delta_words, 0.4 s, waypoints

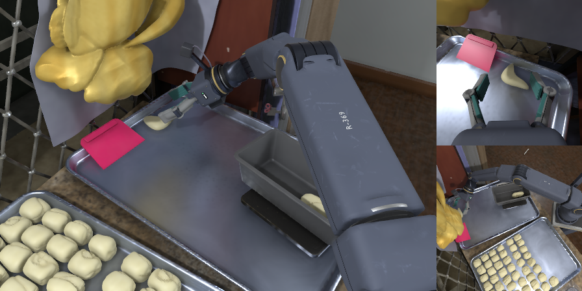R -89 537 745, -80 59 12, 15 0 99, 79. Camera 600, 3 66 75, 100 -5 0

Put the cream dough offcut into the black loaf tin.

R left 12 down 42 away 8 cw 3 tipright 2
